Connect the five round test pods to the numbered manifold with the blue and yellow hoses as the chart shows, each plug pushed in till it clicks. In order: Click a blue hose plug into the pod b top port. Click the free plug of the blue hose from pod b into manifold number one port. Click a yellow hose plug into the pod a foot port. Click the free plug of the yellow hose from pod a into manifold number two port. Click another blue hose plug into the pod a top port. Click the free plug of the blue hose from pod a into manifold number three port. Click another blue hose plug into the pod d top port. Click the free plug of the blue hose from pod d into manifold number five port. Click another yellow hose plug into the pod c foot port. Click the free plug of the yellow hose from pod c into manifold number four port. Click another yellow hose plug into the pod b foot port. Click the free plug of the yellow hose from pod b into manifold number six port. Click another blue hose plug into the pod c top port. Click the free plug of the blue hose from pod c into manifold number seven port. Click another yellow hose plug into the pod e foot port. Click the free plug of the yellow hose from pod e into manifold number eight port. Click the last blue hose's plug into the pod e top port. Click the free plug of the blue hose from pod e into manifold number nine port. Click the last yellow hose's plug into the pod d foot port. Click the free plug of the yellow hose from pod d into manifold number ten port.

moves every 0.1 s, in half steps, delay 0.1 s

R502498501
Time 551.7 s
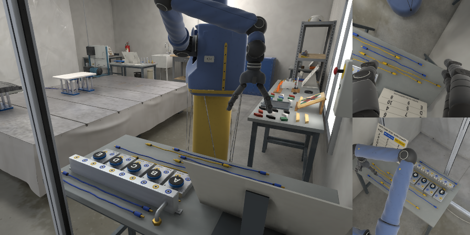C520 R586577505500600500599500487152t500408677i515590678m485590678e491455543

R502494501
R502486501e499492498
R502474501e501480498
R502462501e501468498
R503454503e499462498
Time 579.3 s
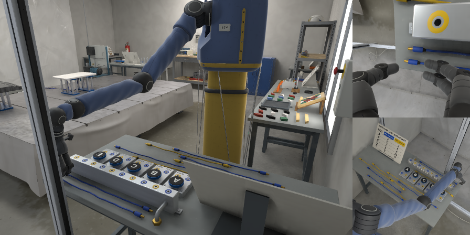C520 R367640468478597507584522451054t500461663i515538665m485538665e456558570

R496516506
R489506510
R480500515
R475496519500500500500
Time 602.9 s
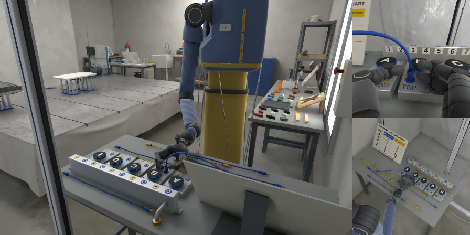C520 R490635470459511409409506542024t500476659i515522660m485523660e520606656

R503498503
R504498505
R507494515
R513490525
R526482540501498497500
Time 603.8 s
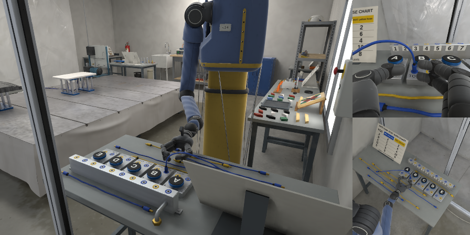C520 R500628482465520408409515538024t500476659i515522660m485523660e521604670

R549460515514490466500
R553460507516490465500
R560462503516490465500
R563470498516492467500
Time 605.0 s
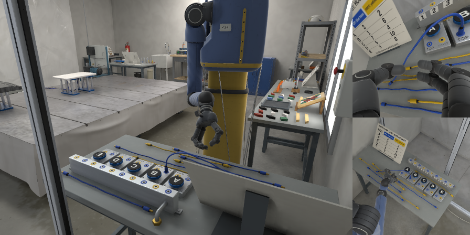C520 R541615479498568427434554552024t500476659i515522660m485523660e538607651

R564480470526512485500e438498373
R556484472526514489500e394492363
R549486475523514492500e368478355
R545486476521512495500e373466357
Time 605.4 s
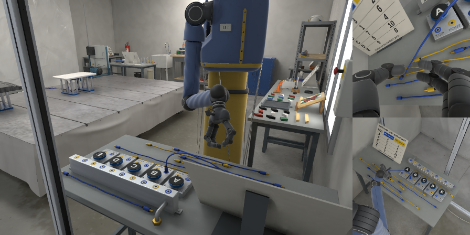C520 R553612474498580439444549567024t500476659i515522660m485523660e520605624

R539488478521512495500
R541488478521512495500
R546488474524514496500
R550490473525518498500
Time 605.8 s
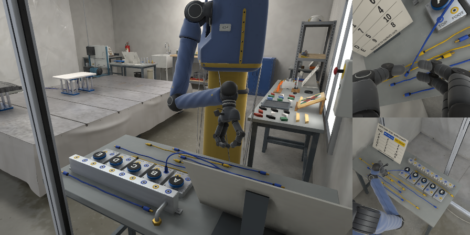C520 R561611469495587452453540578024t500476659i515522660m485523660e501596597

R552498467527520499500
R554510467529522499500
R553522469530526500500
R547534476528526503500
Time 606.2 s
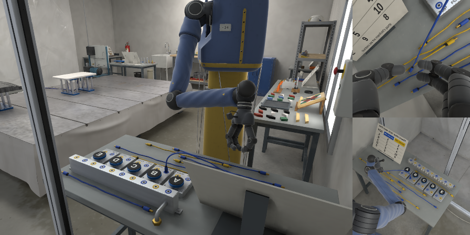C520 R571614463488595471467524591024t500476659i515522660m485523660e505585573

R534546482527526506500
R525552487527526506500
R517556488524526509500
R515558493522524507500
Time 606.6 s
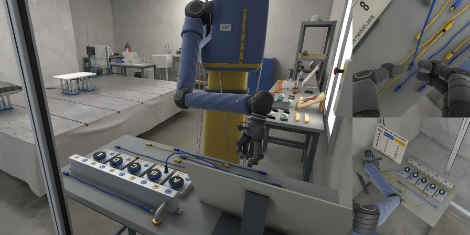C520 R577625460480598493485504599024t500476659i515522660m485523660e517580562

R509548497515518506500
R504534501
R501516502
hold
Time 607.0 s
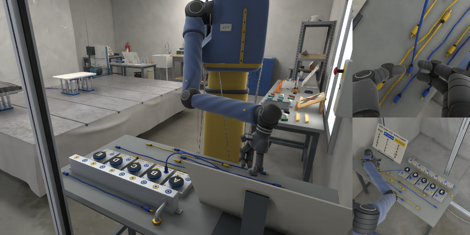C520 R577633460477597501493497600024t500476659i515522660m485523660e523580560

R501498502
hold
hold
R503508501497504497500
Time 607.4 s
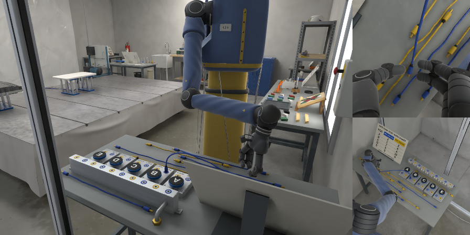C520 R577633460477597501493498600024t500476659i515522660m485523660e524580560

R501522504492508490500
R502532506489512485500
R501534508486514484500
R500534506490510489500
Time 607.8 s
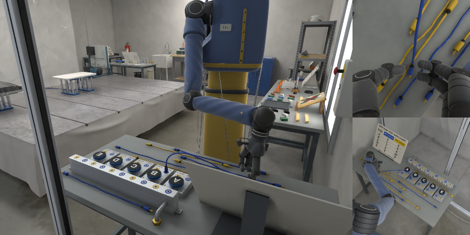C520 R578639460487599496501504600024t500476659i515522660m485523660e528586569

R499538503
R500530500
R500522500
R500510500
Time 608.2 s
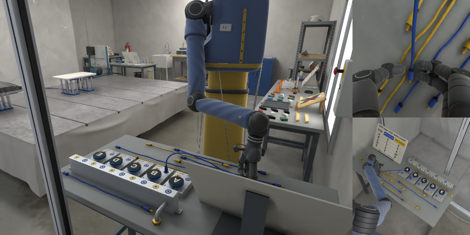C520 R577646460489599495503506600024t500476659i515522660m485523660e533589574

hold
hold
hold
hold
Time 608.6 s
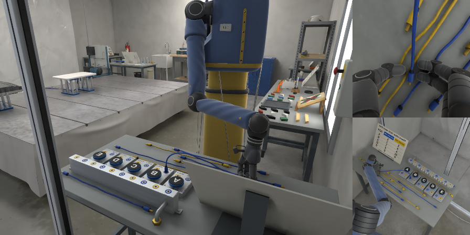C520 R577647460489599494503506600024t500476659i515522660m485523660e534589574

Rt500501500i500499500m500498500
Rt500505500i500496500m500495500
hold
Rt500504500i500496500m500495500
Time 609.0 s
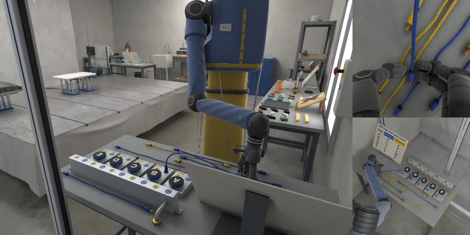C520 R577647460489599494503506600017t500480659i515520660m485519660e533589574

Rt500503500i500496500m500495500
Rt500503500i500496500m500495500
Rt500503500i500496500m500495500
Rt500504500i500496500m500495500
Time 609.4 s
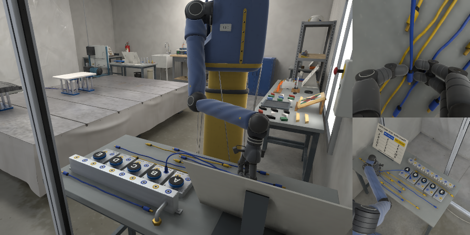C520 R577647460489599494502506600010t500483659i515515660m485515660e534589574

Rt500499500i500496501m500501500
Ri500496500m500501499
Ri500495500m500501499
Ri500495500
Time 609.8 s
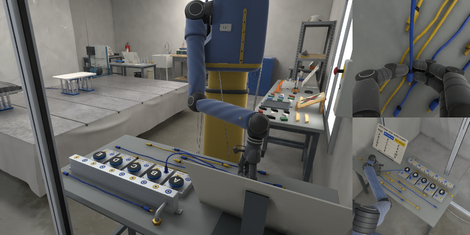C520 R577647460489599494503506600009t500482659i515511660m485515660e534589574

Ri500495500
Ri500495500
Ri500495500
Rt500504498i500498498m500498499
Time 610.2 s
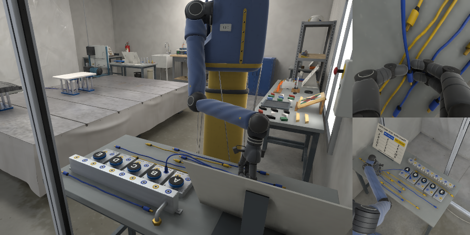C520 R577647460488599494503506600007t500481659i515506661m485515660e533589574

Rt500508496i500497497m500495498
Rt500511495i500494496m500493497
hold
R499490503
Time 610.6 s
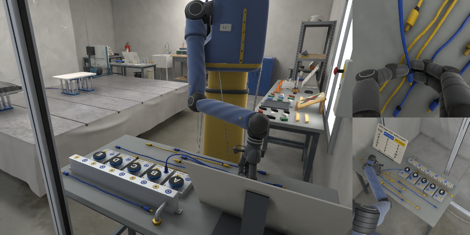C520 R577647460488599494503506600003t500484658i515506660m485514659e533589574

R494476502
R489454504494492500500t500506497i500496498m500496499
R481434506487480500500t500504498i500497498m500497499
R476422510482470502500
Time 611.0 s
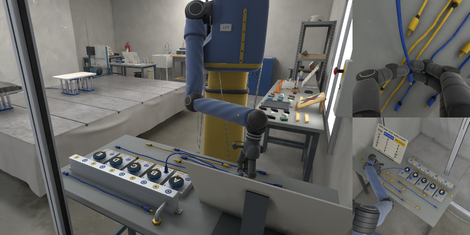C520 R575639461489599489496511599004t500484659i515506660m485514660e525589575

R473416509480468503500t500505497i500496498m500496498
R472412510480468505500t500506497i500495498m500495498
R470410510481468506500t500507496i500494497m500494498
R467408513481466506500t500508496
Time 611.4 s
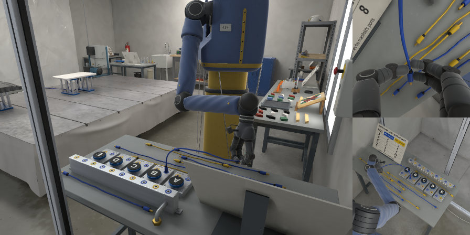C520 R568621462491596472473524593004t500484659i515506660m485514660e510590579

R463406517484466508500t500509495i500493496m500493497e445502529
R458406520484468510500
R452404521485468511500
R440412516487468513500
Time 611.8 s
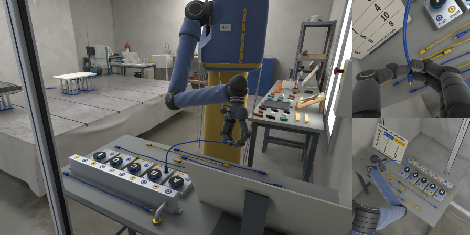C520 R559602466493591459450532581003t500484659i515506660m485514660e497589584

R429422509490470514500
R417446492491472516500
R408472477491474516500
R411504461489476518500
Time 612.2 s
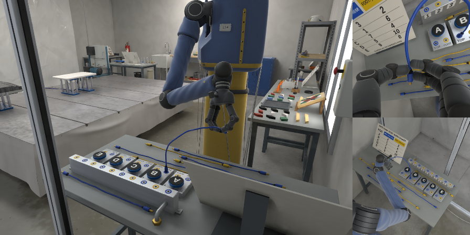C520 R542590464494587452431531566003t500485659i515506660m485514660e493591591

R423530448486478522500
R428546442483480525500
R427550447480482528500
R425544458476484529500
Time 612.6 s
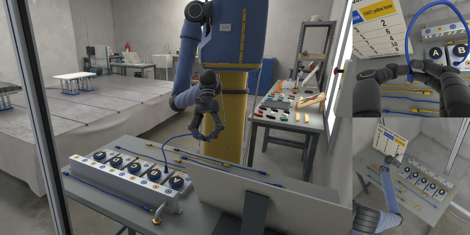C520 R526597452489581442418526551003t500485659i515506660m485514660e511599602

R425536471472486529500e588532573
R428530476469490527500e565526573
R435526476467492528500e530518564
R447522469467494526500e502510550
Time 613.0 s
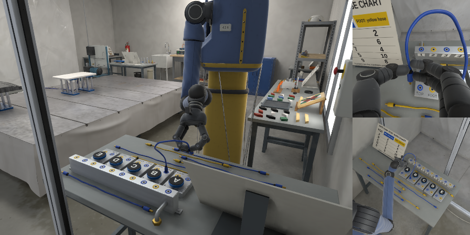C520 R511603445481566427410518539003t500485659i515506660m485514660e524604614

R457524466466494524500e483506542
R464522462466496524500
R470520462466496524500
R476518462465496522500
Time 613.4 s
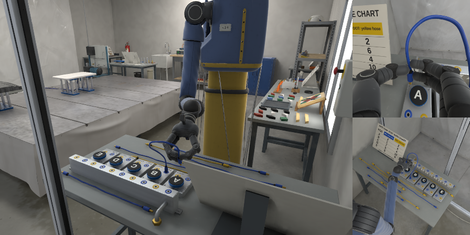C520 R502607437475544414406510533003t500485659i515506660m485514660e520605620

R479518463465498522500
R481518464463498523500
R483518463463498523500
R485518463470500517500e482492472
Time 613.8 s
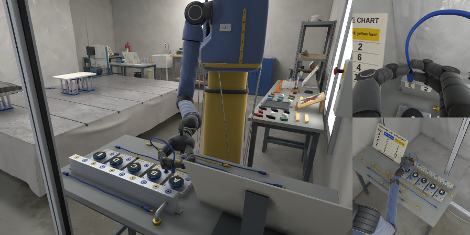C520 R497610429471518406405503530003t500485659i515506660m485514660e516604620

R483516457477500512500e486490458
R485512461486500509500e490490459
R492508471493500504500
R497504486
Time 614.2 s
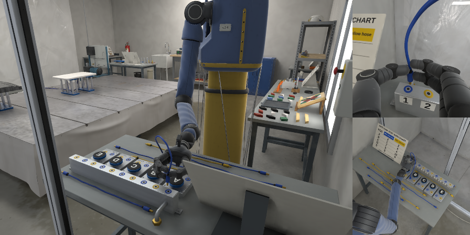C520 R493613420470505405405500530003t500485659i515506660m485514660e514603612

R501498496t500506497i500495498m500495498
Rt500504498i500496499m500497499
R503496501
Ri500496498
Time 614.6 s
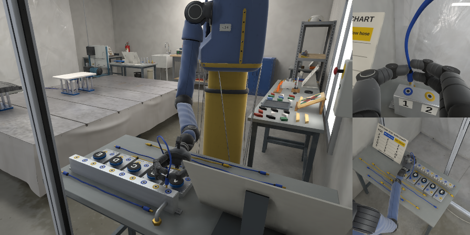C520 R493613420470505405405500530004t500484659i515506660m485514660e515602612

R505500502505500496500
R506504506511500490500
R507504508516500486500
R505504509516502486500t500505497m500496498
